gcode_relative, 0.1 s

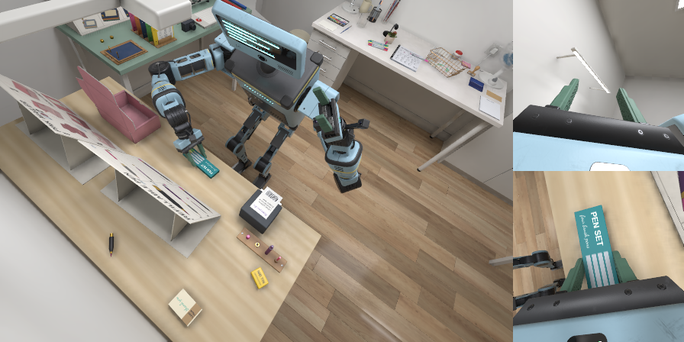R 551 -21 16, 2 54 -84, 100 -5 -1, 50. L 444 313 491, 57 -41 71, -75 -62 23, 70. Base. Camera 952 404 878, -51 -20 -84, -59 79 17

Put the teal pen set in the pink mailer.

T1 G91 G1 X0.0 Y0.0 Z4.5 A0.0 B0.0 C0.0 S40.9
T2 G91 G1 X3.5 Y-2.1 Z1.5 A-0.1 B-0.2 C-0.5 S70.0
